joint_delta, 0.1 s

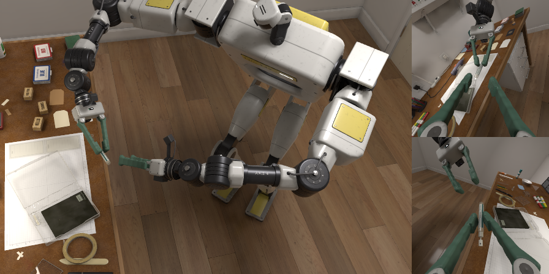R joints 99 76 -67 100 -31 26 -136, 670 -359 120, 49 75 -45, 87 -36 33, 11. L joints 113 5 -76 71 -35 10 -160, 675 -241 149, 8 -92 -37, -73 20 -66, 42. Torso joints 254. Camera 1369 333 1386, -58 -26 -77, -50 86 9

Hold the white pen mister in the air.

R562466470432419584408489 L527480447473548528492500
